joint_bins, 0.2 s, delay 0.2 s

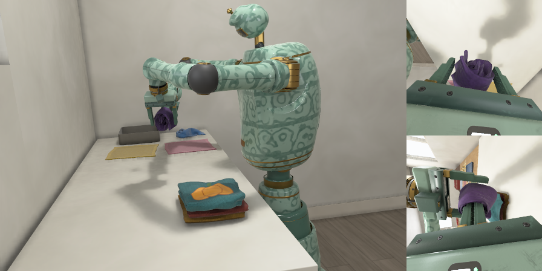R joints 108 40 -116 116 35 4 121, 466 19 1076, 22 92 -33, 27 -38 -89, 4. L joints 100 28 -85 97 -107 97 115, 471 45 1055, -7 -29 -95, 97 -25 1, 80. Torso joints 331. Base. Camera 506 1372 1282, -13 -97 -22, -99 15 -6

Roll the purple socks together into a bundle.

128 128 128 128 128 128 128 11 128 128 128 127 128 128 127 172 128 128 128 128
